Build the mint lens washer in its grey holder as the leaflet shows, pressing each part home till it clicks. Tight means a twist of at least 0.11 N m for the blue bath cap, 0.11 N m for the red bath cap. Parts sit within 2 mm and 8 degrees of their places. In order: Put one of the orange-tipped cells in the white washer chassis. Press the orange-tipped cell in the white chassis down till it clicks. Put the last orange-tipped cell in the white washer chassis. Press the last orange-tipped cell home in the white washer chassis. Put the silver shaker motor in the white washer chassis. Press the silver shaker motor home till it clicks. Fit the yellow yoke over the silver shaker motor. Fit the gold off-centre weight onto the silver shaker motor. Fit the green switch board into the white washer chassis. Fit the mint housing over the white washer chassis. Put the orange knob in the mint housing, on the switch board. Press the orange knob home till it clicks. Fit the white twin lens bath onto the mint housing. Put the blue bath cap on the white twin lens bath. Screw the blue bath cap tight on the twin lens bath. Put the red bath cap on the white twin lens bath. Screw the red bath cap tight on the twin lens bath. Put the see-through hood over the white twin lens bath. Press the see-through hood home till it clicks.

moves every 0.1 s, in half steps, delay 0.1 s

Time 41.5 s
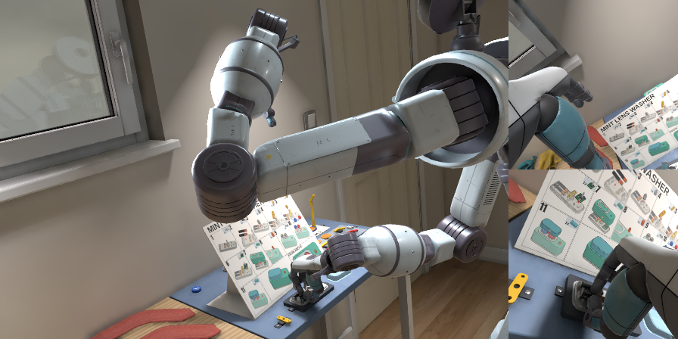C514 R508682565484596523447472580000t524544633i527568635m509556578e631662584 L487548563500600500573500432119t522514652i530370654m506370654e474560458

R500504500
hold
hold
Rt500502500i501496498
Rt500501500i500499499
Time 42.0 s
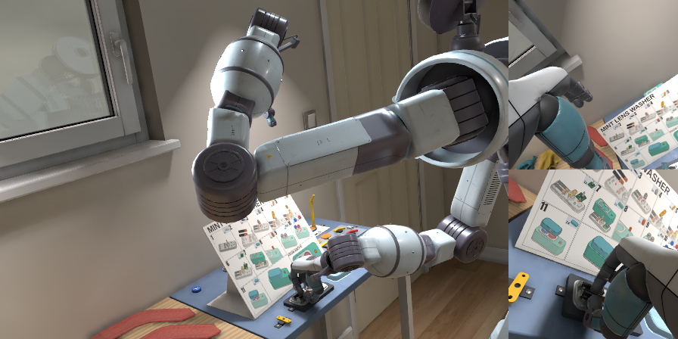C514 R508682565484596523447472580000t524544633i527568635m509556578e631662584 L487548563500600500573500432119t522514652i530370654m506370654e474560458

Rt500499500i500501500
R500502500
Rt500499500i500501500
Rt500498500i500501500
Rt500496500i499503500
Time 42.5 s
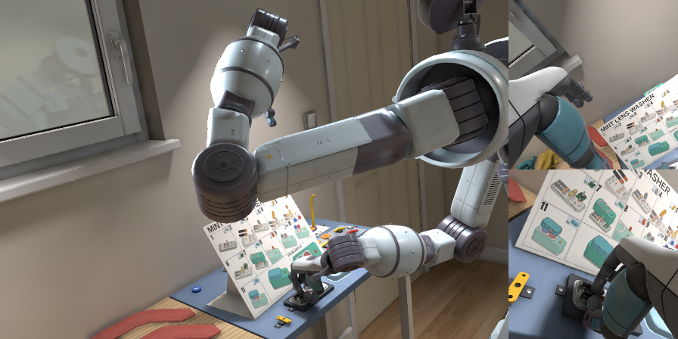C514 R508683565484596523447472580000t524543633i527570635m509556578e631662583 L487548563500600500573500432119t522514652i530370654m506370654e474560458

Ri499504500
Rt500499500
Rt500501500m500500502
R500498500498500499500t500502500
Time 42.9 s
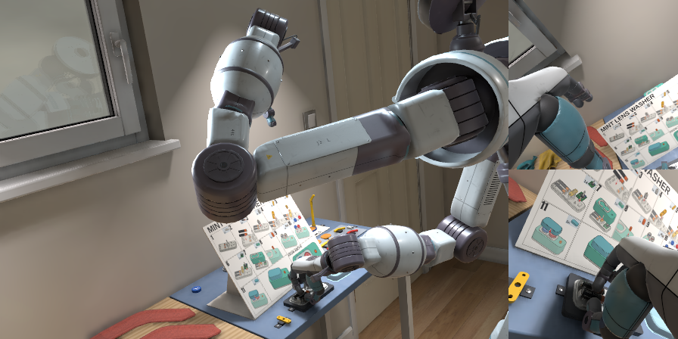C514 R508683565484596523447472580005t524540633i527574635m509556578e631662584 L487548563500600500573500432119t522514652i530370654m506370654e474560458

R500494500490500493500
R500490500482500487500i500501500m500499503
R497490500474500481500m500499506e481496489
R499494502472500480500m500499509e472492505
